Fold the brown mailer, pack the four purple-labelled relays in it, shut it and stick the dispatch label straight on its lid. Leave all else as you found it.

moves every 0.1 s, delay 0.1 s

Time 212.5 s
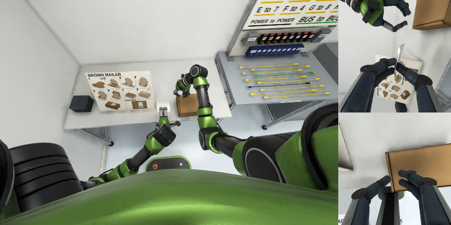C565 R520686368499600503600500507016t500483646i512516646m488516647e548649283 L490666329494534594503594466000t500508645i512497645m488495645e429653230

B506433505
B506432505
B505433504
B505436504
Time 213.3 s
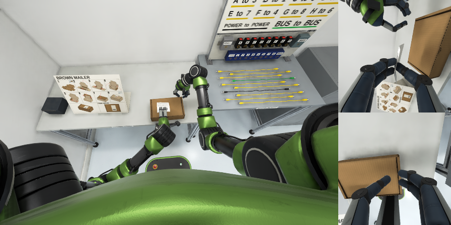C565 R519686368499600503600501507016t500483646i512516646m488516647e546649283 L489666329493534594502594466000t500508645i512497645m488495645e427653230

B503472502
B501482501
Lt500493497i500508495m500509495
Lt500494498i500506497m500507497
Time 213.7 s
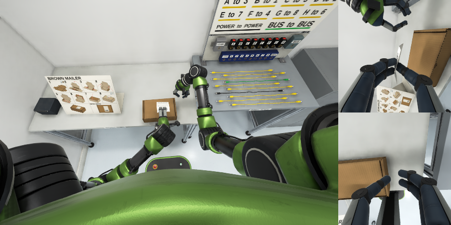C565 R519686368499600503600501507016t500483646i512516646m488516647e546649283 L489666329493534594502594466000t500509645i512497645m488495645e427653230

hold
hold
hold
hold
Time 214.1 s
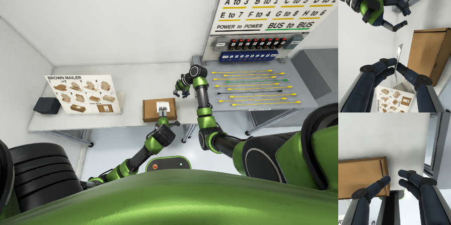C565 R520686368500600504600500507016t500483646i512516646m488516647e548649283 L490666329493534594502594466000t500509646i512497645m488495645e429653231

L502500499
hold
hold
hold
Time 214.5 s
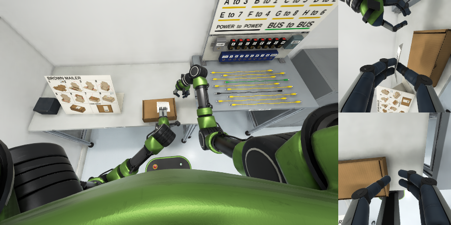C565 R519686368499600503600500507016t500483646i512516646m488516647e547649283 L489666329493534594502594466000t500509646i512497645m488495645e428653230

hold
hold
R502499499 L500504509
R502499499 L499510520
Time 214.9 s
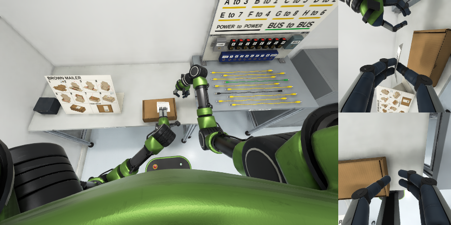C565 R520686368499600503600500507016t500483646i512516646m488516647e548649283 L490666329493534594502594466000t500509646i512497645m488495645e429653230

R502499499500499500500 L498518536
L498522545
L498522544t500493497i500507496m500508496
L498517536t500492496i500508496m500509495
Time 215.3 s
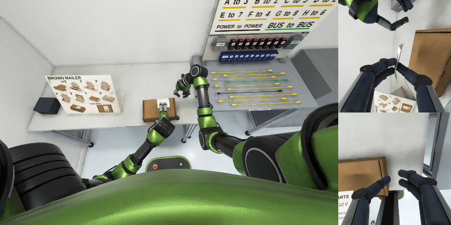C565 R520686368499600503600500508016t500483646i512516646m488516647e548649283 L489672342493534594502594466000t500509646i512497645m488495645e434654233

L499510522t500490495i500509495m500510494
hold
Lt500494498i500506497m500506497
L499500499
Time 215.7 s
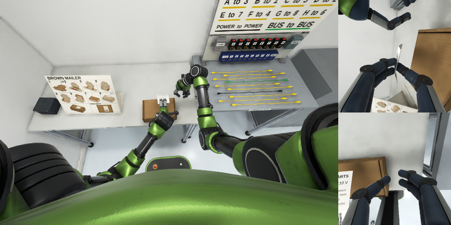C565 R520686367499600503600500508016t500483646i512516646m488516647e548649283 L489676349493534594502594466000t500509645i512497644m488495644e438655237

hold
hold
L499505500
L499511500
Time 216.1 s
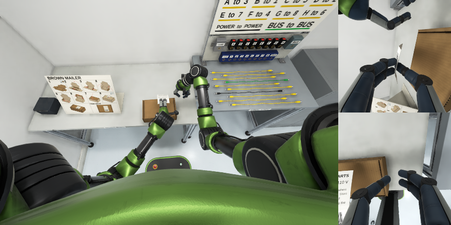C565 R520686368499600503600500508016t500483646i512516646m488516647e548649283 L489676349493534594502594466000t500509645i512497645m488495644e438655237

L499519501500501500500
R499499499 L498524503
R493500498 L498528503500502500500
R485501497 L498529503500502500500
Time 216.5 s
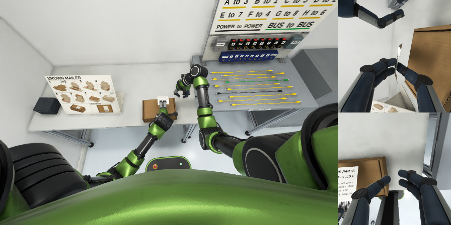C565 R520686368499600503600500508016t500483646i512516646m488516647e548649283 L488682350494534594502594466000t500509645i512497645m488495644e438655236

R473503496 L499524500498502500500
R464504495 L499519498496501500500
R458504494 L500514496494500499500
R456504494 L500513495494500499500
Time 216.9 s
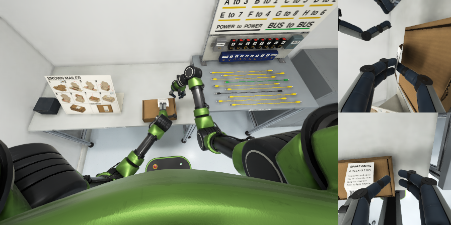C565 R509688366500600503600500508016t500483646i512516646m488516647e544648283 L488691350496537593501593463000t500509645i512497645m488495644e438655236

R455504493 L500512494493500499500
R456506493 L500512493492500500500
R460512494 L501511493491500500500
R467520495 L501510493491500499500
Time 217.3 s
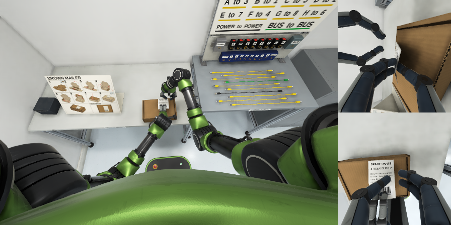C565 R496689365500600503600500508016t500483646i512516646m488516647e541648283 L488695349496544590502590456000t500509645i512497645m488495644e439655237

R478530497 L501509493492500499500
R489536498 L501507494494500500500
R496531498 L501504496496500500500
R500522498
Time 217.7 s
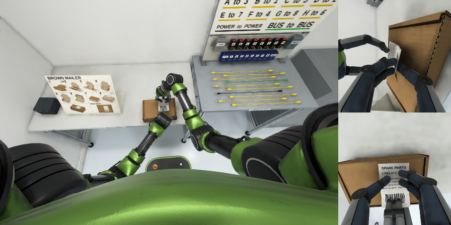C565 R489700364500600503600500508016t500483646i512516646m488516647e538647284 L489699347496552585502585448000t500509645i512497645m488495644e440655238

R500512499
R501508498
R501508496 Lt500493497
R501508494 Lt500491496i500508496m500507496
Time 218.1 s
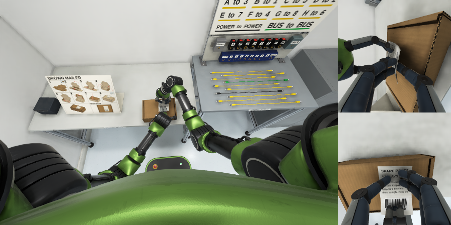C565 R488703365499600504600500508016t500484645i512516646m488516646e538647284 L488699347496553585502585447000t500509646i512497645m488496644e440655239

R502508492 L500499500t500490496i500509496m500508496
R502508490t500499501 Li500509495
R502508489
R502508490499501499500m500501501 Lt500490496m500509496
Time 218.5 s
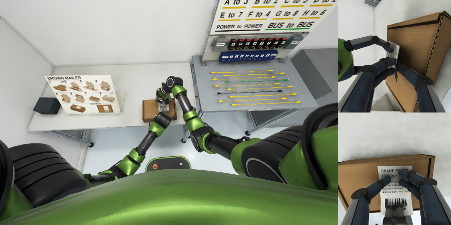C565 R489703364499600504600501508016t500483645i512516646m488515645e538648283 L488699346496553585502585447000t500509646i512496645m488496644e440655239

Rm500502502
R501508494
Rt500499501m500503503
Rm500504503
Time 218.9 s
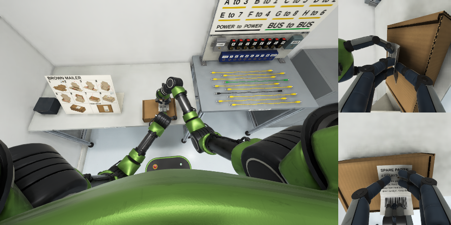C565 R489703363500600504600500507015t500483645i512516646m488514645e539648282 L488699347496553585502585447000t500509646i512496645m488496644e440655239

Lt500495498i500505498m500504498
Rt500498500 Lt500499500i500501500m500501500
Rm500505503 Lt500501500i500498500m500498500
Lt500503500i500497500m500497500
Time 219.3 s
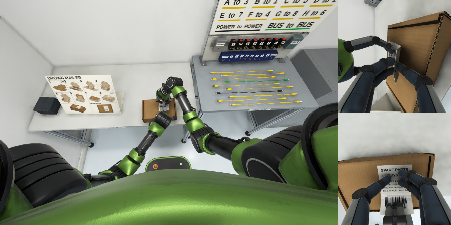C565 R489703363500600504600500507015t500484645i512516646m488514646e539648282 L488699347496553585503585447000t500510646i512496645m488495645e440655239

Rm500506504 Lt500503499i500496499m500496499
Lt500506499i500491501m500492501
Lt500505498i500491501m500492501
Rt500498501m500507503 Lt500504499i500492502m500493502
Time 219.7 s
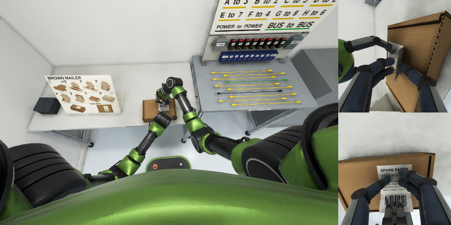C565 R489703363500600504600500507015t500483645i512516646m488514646e539648282 L488699347496553585502585447011t500517646i512490645m488490645e440655239

Lm500495501
Rm500508503 Lt500500499m500497501
Lt500499499
Rt500497502m500509504 Lt500498499i500499500
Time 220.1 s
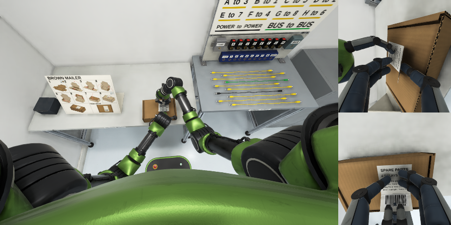C565 R489703363500600504600500507015t500483645i512516646m488514646e539648282 L488699347496553585502585447020t500521645i512484647m488484646e440655239

hold
Lt500497500m500499500
Rm500509503 Lt500497500
Rt500496501m500510503 Lt500497500
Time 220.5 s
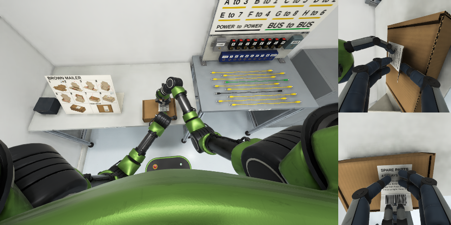C565 R488703363500600504600500507015t500484646i512516646m488514647e539648282 L488699347496553585502585447019t500520645i512483647m488484646e440655239

Lt500497500
hold
Rm500510503 L500499498
Rt500495502m500511504 L500500496
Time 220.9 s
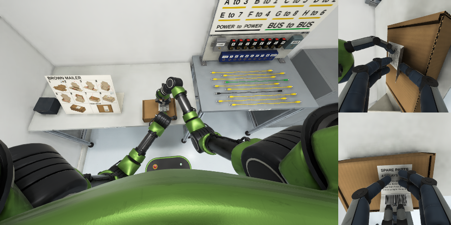C565 R488703363499600504600500507015t500484645i512516646m488515646e539648282 L488699347496553585502585447018t500518646i512483647m488483646e440655239

L500500494
L501499491t500498499
Rm500512504 L501498489
L501498488
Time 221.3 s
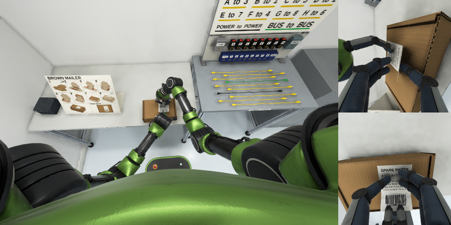C565 R488702363499600503600500507016t500483646i512516646m488516647e539648282 L488699345496553585502585447019t500519646i512483647m488483646e439655238

Rt500496501 L501498487t500496498
Rt500497501 L501498486
Rm500508502 L502497483t500494497
Rt500498500m500507502 L502495479
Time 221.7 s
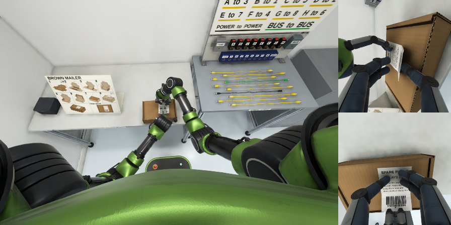C565 R488702362500600503600500507019t500481646i512516646m488519647e539648282 L489699342496553585502585447021t500521647i512483647m488483646e438655236

Rt500499500m500506502 L500493476
Rm500505502 L496492475
Rt500504499i500498499m500499500 L492491476t500493497
Rt500510497i500493498m500492498 L492491479t500492497
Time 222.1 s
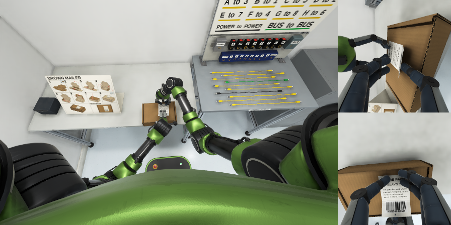C565 R488702362500600503600500507018t500482645i512516646m488518646e539648281 L488698336496552585502585448021t500521647i512483647m488483646e435654233

Rt500516494i500488496m500487496 L494493485
Rt500516493i500488495m500489497 L496496491t500493497
Rt500492503i500505502m500507504
Rt500486506m500511506
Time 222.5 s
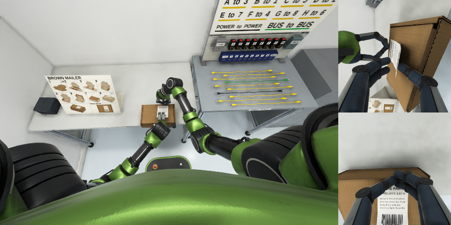C565 R489704362500600503600500507000t500497640i512506643m488506641e539648282 L486696332496553585502585447014t500514644i512483647m488483646e431654229

Rm500513507
Rt500487505m500515507 Lt500501500
R501505498t500486505m500517507 Lt500501501
R501500498t500486505i500501500m500518507 L500501499499500500500t500502501
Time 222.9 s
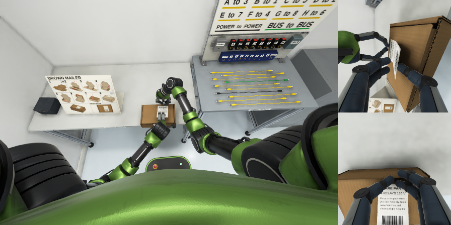C565 R489703363500600503600500507005t500490643i512515646m488508643e539648282 L486696332496553585502585447014t500514644i512483647m488483646e431654229

R501496496t500486504m500519506 L500501499497500500500t500502501
R501494490t500488503m500518505 L500502500495500500500t500503501
R500495484500501500500t500494502m500515504 L501502500493500500500
R499496478500502500500t500504499 L501503500492500499500t500502501
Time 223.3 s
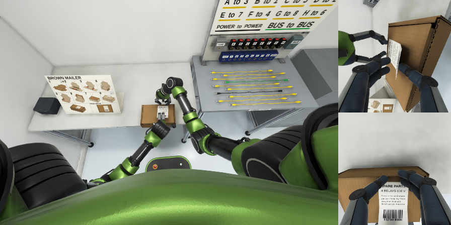C565 R489701361500600503600500507027t500475647i512516646m488523649e539649281 L486696332496556583502583444016t500517645i512483647m488483646e432654229

R498498475500503500500t500508498m500503501 L501503499492500499500t500503501
R498499475500503500500m500497499 L500505500492500500500
R499501477500503500500m500490497 L500505499492500500500t500504502
R499504484m500488496 L500506500492500500500t500505502
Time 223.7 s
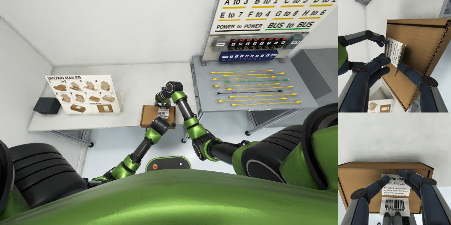C565 R488701354500600504600500504023t500482646i512516646m488528650e541651275 L486697332496564577503577436015t500516644i512483647m488483646e434654232

R500508491 L501506499492500499500
R500510497 L501505500493500500500
R500510498m500497500 L501503499494500500500
Rm500498500
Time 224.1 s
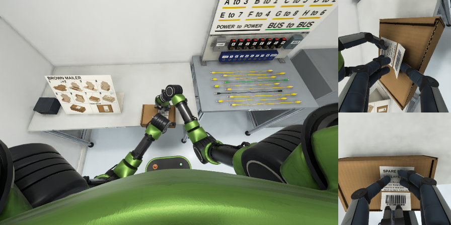C565 R488703351500600503600500503017t500483645i512516646m488517646e542652271 L486700331497570571503571430020t500520646i512483647m488483646e437655234

hold
hold
Lt500499500
Rm500497501
